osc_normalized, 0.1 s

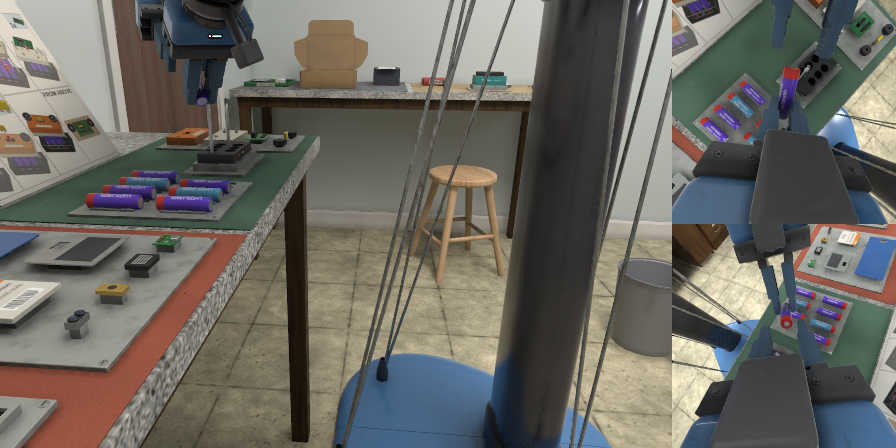R 452 69 973, -46 66 -59, 82 57 -1, 36. L 413 131 934, 36 -50 -79, -81 -58 0, 17. Base. Camera 156 806 1001, 10 -93 -35, -99 -11 0

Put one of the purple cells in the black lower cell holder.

[-0.024, 0.046, -0.031, 0.005, 0.002, -0.001, 0.23, 0.000, 0.000, 0.000, 0.000, 0.000, 0.000, 0.73, 0.000, 0.000, 0.000]
